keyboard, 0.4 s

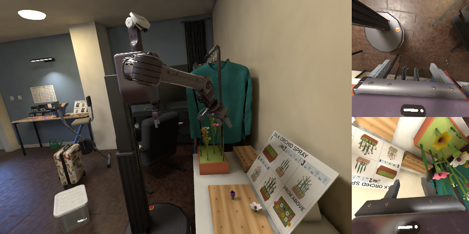R 232 278 870, 49 82 30, -51 0 86, 58. L -203 404 1444, 0 100 0, 4 0 100, 110. Base. Camera 614, -2 24 97, 99 10 0

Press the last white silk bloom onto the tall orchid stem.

R> d11 f63 s72 e10
